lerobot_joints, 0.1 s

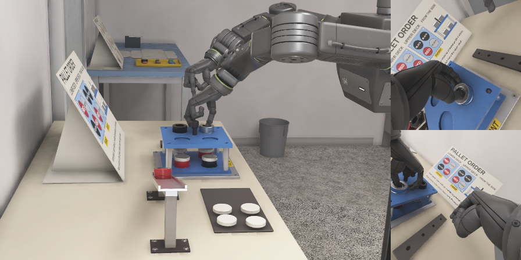R joints 113 71 -123 120 61 -31 51, 521 -225 151, 16 24 -96, 93 29 22, 0, tips 17 37 67, 15 40 104, 5 37 62, -8 34 55, -19 33 51. L joints 99 15 -110 101 56 -59 81, 521 -55 100, 0 1 -100, -94 34 0, 17, tips 13 -24 104, 20 -54 105, 5 -54 105, -8 -34 49, -19 -35 44. Torso joints 723. Camera 706 1355 476, -12 -96 -26, -99 11 3
{"right_j1.pos": 112.7, "right_j2.pos": 70.9, "right_j3.pos": -122.9, "right_j4.pos": 120.1, "right_j5.pos": 60.8, "right_j6.pos": -30.7, "right_j7.pos": 51.3, "right_grip.pos": 0, "right_thumb_x.pos": 17.5, "right_thumb_y.pos": 37.3, "right_thumb_z.pos": 67.4, "right_index_x.pos": 14.9, "right_index_y.pos": 39.7, "right_index_z.pos": 104.4, "right_middle_x.pos": 5.1, "right_middle_y.pos": 36.5, "right_middle_z.pos": 62.2, "right_ring_x.pos": -8.2, "right_ring_y.pos": 33.8, "right_ring_z.pos": 55.5, "right_little_x.pos": -19.1, "right_little_y.pos": 32.7, "right_little_z.pos": 50.5, "left_j1.pos": 99.2, "left_j2.pos": 14.5, "left_j3.pos": -110.4, "left_j4.pos": 100.9, "left_j5.pos": 56.5, "left_j6.pos": -59.4, "left_j7.pos": 81.1, "left_grip.pos": 22, "left_thumb_x.pos": 12.7, "left_thumb_y.pos": -23.9, "left_thumb_z.pos": 103.9, "left_index_x.pos": 20.3, "left_index_y.pos": -53.9, "left_index_z.pos": 105.2, "left_middle_x.pos": 5.4, "left_middle_y.pos": -53.7, "left_middle_z.pos": 104.8, "left_ring_x.pos": -7.9, "left_ring_y.pos": -33.8, "left_ring_z.pos": 48.6, "left_little_x.pos": -18.6, "left_little_y.pos": -34.5, "left_little_z.pos": 44.3, "t1.pos": 722.7}

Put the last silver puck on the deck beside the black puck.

{"right_j1.pos": 112.7, "right_j2.pos": 70.9, "right_j3.pos": -122.9, "right_j4.pos": 120.1, "right_j5.pos": 60.9, "right_j6.pos": -30.7, "right_j7.pos": 51.3, "right_grip.pos": 0, "right_thumb_x.pos": 17.3, "right_thumb_y.pos": 37.6, "right_thumb_z.pos": 67.9, "right_index_x.pos": 14.8, "right_index_y.pos": 39.6, "right_index_z.pos": 105.0, "right_middle_x.pos": 5.1, "right_middle_y.pos": 36.5, "right_middle_z.pos": 62.1, "right_ring_x.pos": -8.1, "right_ring_y.pos": 33.8, "right_ring_z.pos": 55.4, "right_little_x.pos": -19.0, "right_little_y.pos": 32.7, "right_little_z.pos": 50.4, "left_j1.pos": 100.2, "left_j2.pos": 14.7, "left_j3.pos": -109.6, "left_j4.pos": 101.2, "left_j5.pos": 57.9, "left_j6.pos": -59.9, "left_j7.pos": 80.3, "left_grip.pos": 30, "left_thumb_x.pos": 12.7, "left_thumb_y.pos": -19.1, "left_thumb_z.pos": 103.9, "left_index_x.pos": 20.3, "left_index_y.pos": -55.1, "left_index_z.pos": 105.2, "left_middle_x.pos": 5.4, "left_middle_y.pos": -55.9, "left_middle_z.pos": 104.7, "left_ring_x.pos": -8.0, "left_ring_y.pos": -33.7, "left_ring_z.pos": 52.2, "left_little_x.pos": -18.1, "left_little_y.pos": -32.9, "left_little_z.pos": 46.9, "t1.pos": 722.7}
